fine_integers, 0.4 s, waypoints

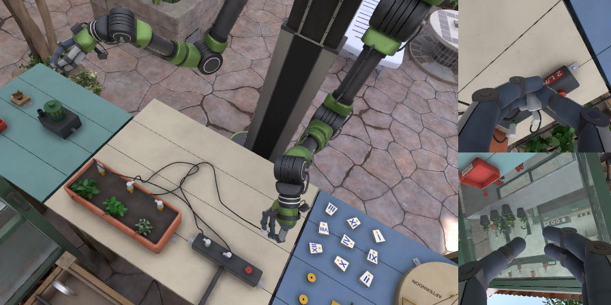R 611 -578 342, 83 -33 -45, 43 89 14, 20, tips 0 -19 145, 12 18 146, -12 18 146. L 625 221 138, 22 -3 -98, 67 73 13, 0, tips 0 9 143, 12 1 143, -12 -14 147. Base. Camera 1002 154 1006, -53 -18 -83, -51 85 14
61073,-57773,34222,5463,19630,-1366,1953,0,-1884,14520,1152,1757,14627,-1151,1801,14646,62514,22056,13807,10819,27157,780,0,0,905,14293,1152,62,14284,-1152,-1430,14653,0,0,0

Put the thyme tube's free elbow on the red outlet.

61067,-57778,34209,5467,19629,-1367,1956,0,-1954,14528,1151,1770,14622,-1151,1790,14651,71247,23249,11993,7097,22811,910,0,0,-88,13810,1151,557,14085,-1151,64,14058,4,-4,-1
